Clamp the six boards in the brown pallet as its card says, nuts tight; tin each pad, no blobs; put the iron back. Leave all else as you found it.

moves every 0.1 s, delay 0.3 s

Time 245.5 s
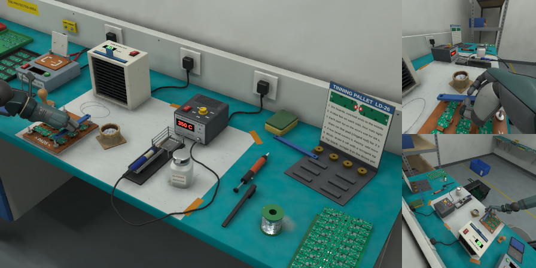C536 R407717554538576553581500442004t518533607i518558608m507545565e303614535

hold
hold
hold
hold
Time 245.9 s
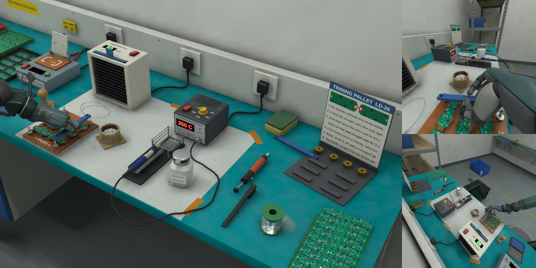C536 R407717554538576553581500442004t517533607i518558608m507545565e303614535

hold
hold
R500494500
R500489500
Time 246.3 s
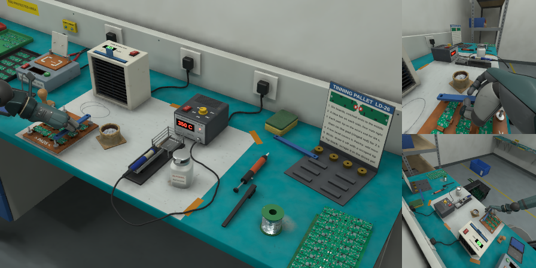C536 R407717554538576553581500442004t517533607i518558608m507545565e303614535

R500487499
R501488498
R503490492500502499500
R507492485501503498500
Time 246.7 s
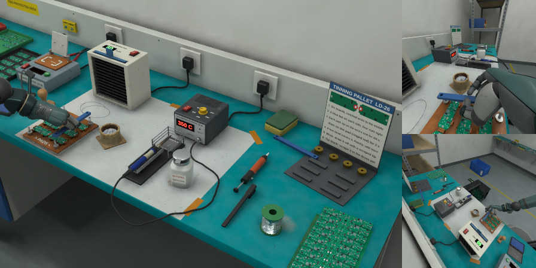C536 R407713554538576553581500441004t517533607i518557608m507545565e302612535

R511493478502504498500
R513495474502505498500
R514496471502506497500t499503498
R514496470502506497500i501495497m500500499
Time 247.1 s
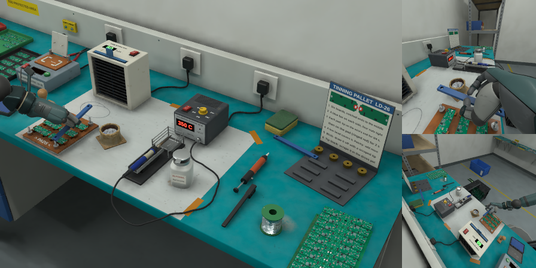C536 R410710548542574552579499438004t517533607i518557608m507545565e302611532

R514496470501506497500i501496498
R514495470501505497500t500502498i501497498
R514496470501505497500
R513496471502505496500m500500501
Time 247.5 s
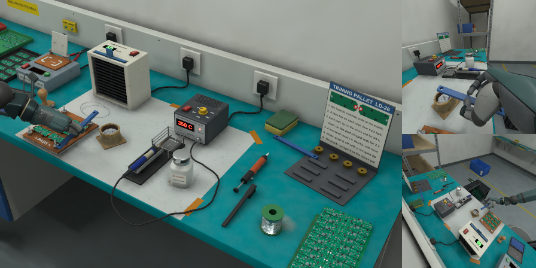C536 R417708535549571550573498432004t517533607i518557608m507545564e303614527

R512496474502505497500
R509497480501504498500
R505498488
hold
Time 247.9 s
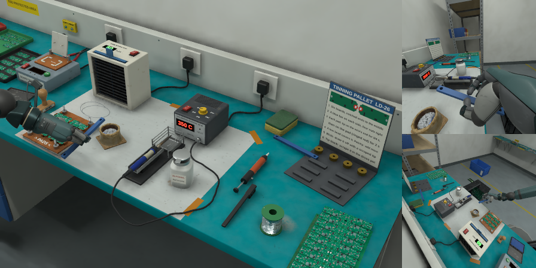C536 R423706524556567548567497426003t517533607i519558608m507545565e305618523

hold
hold
B498500501
B488500504
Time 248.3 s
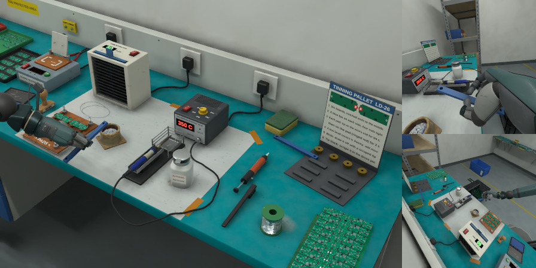C536 R425706521557567547566496425003t517533607i519558608m507545565e305619522

B473500510
B459499516
B451499520
B451499518
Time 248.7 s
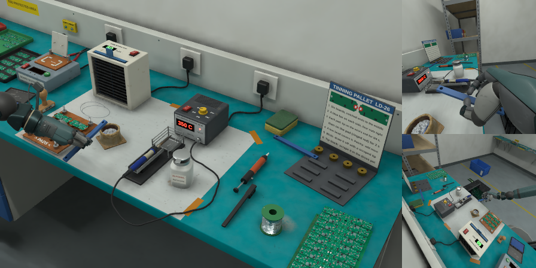C536 R422706527557567548567497426003t517533607i519558608m507545565e303619527

B459499514
B473500510
hold
hold
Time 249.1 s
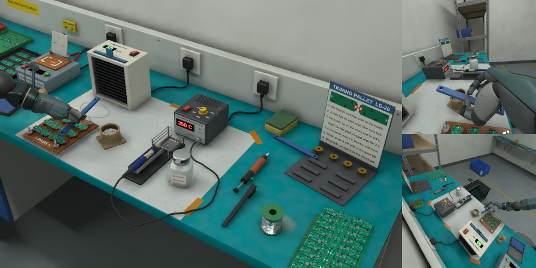C536 R412705557554567551571496430003t517533607i519558608m507545565e293619549

R501501498 B500500500
hold
hold
hold
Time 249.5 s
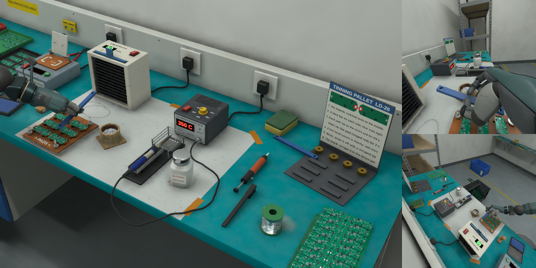C536 R411706559554567551571496430003t517533607i519558608m507545565e292619552

hold
R499499501
hold
R499501499499500501500
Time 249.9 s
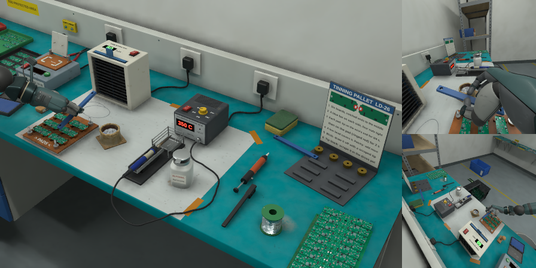C536 R411706560554567551571496430003t517533607i519558608m507545565e292619552

R499505497498499504500
R498507495497499506500
R498508494497499506500
R498508494497498506500
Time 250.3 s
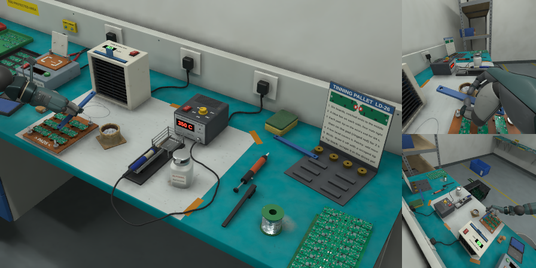C536 R410707560552569551572497431003t517533607i519558608m507545565e292619552

R498508494496498507500
R497508494497498507500
R497507494497498506500
R498508494497498506500
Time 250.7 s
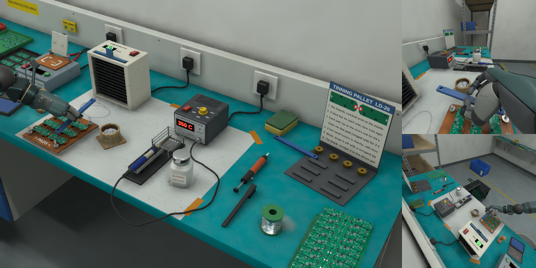C536 R409711557543576548574501433003t517533607i519558608m507545565e292620551

R498509494497498507500
R498509494497498507500
R498507495497498506500
R498505496498498504500t500502498i500497499
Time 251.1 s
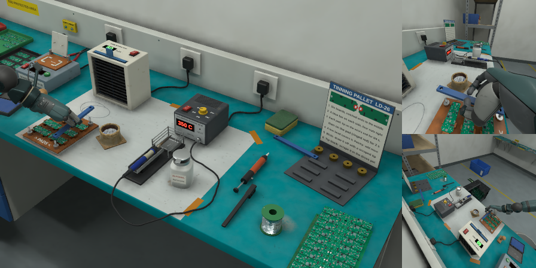C536 R408715555534582546575505435003t517533607i519558608m507545565e293622550

hold
hold
hold
hold
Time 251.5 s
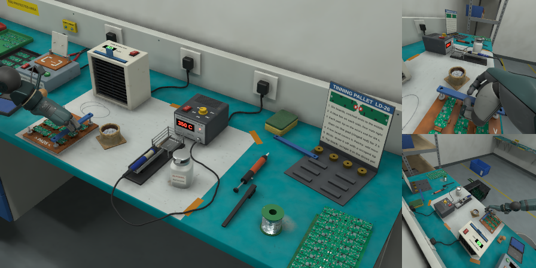C536 R407717553528585544577508436003t517533607i518558608m507545565e294624549

hold
hold
hold
hold
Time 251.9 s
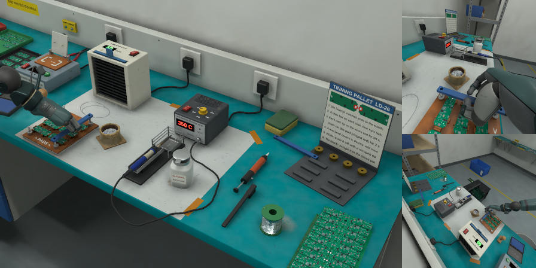C536 R407717553528585544577508436003t517533606i518558608m507545565e294624549

hold
hold
hold
hold
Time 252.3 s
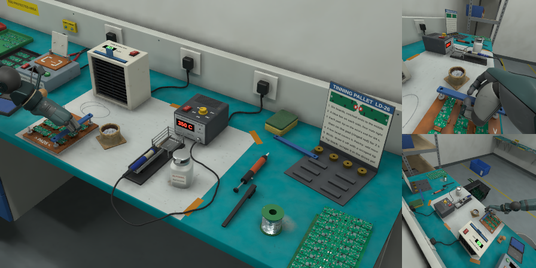C536 R407717553528585544577508436003t517533606i518558608m507545565e294624549

hold
hold
hold
hold
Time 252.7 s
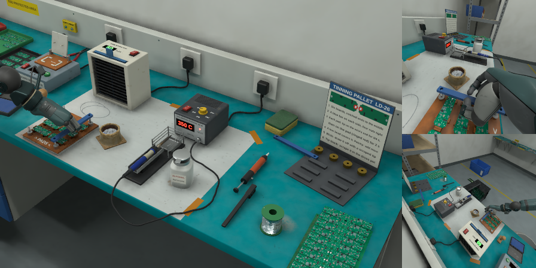C536 R407717553528585544577508436003t517533606i518558608m507545565e294624549

hold
hold
hold
hold
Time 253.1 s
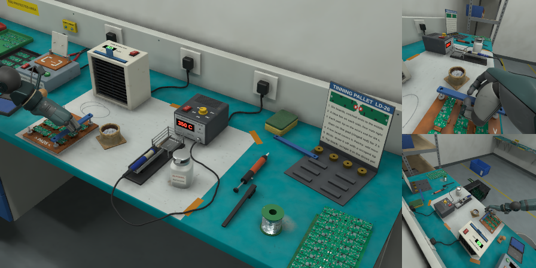C536 R407717553528585544577508436003t517533606i518558608m507545565e294624549

hold
hold
hold
hold
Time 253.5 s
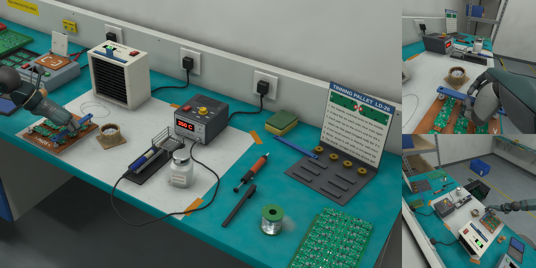C536 R407717553528585544577508436003t517533606i518558608m507545565e294624549

hold
hold
hold
hold
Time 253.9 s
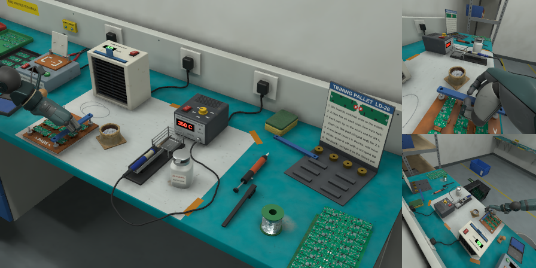C536 R407717553528585544577508436003t517533606i518558608m507545565e294624549

hold
hold
hold
hold
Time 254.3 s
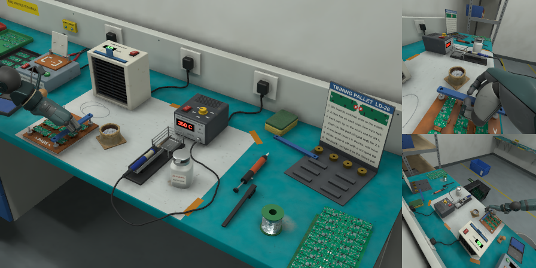C536 R407717553528585544577508436003t517533606i518558608m507545565e294624549

hold
hold
hold
hold
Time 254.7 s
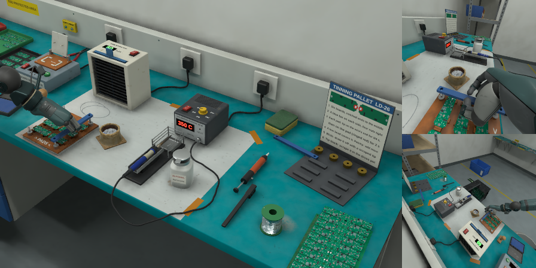C536 R407717553528585544577508436003t517533606i518558608m507545565e294624549

hold
R500500501
hold
R500500502
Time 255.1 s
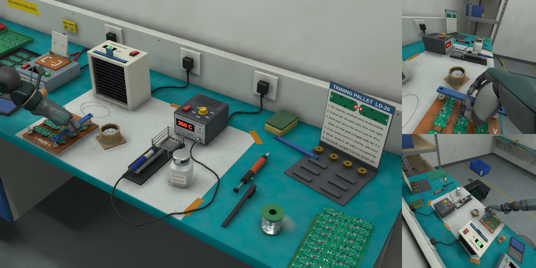C536 R407717553528585544577508436003t517533606i518558608m507545565e294624549

hold
hold
R500500501
hold
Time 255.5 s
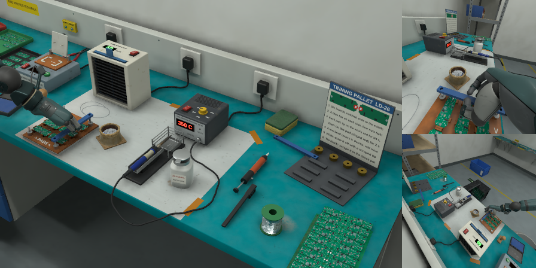C536 R407717554528585544577508436003t517533606i518558608m507545565e294624550

R500500500
R500501500
R500502500
R500502500
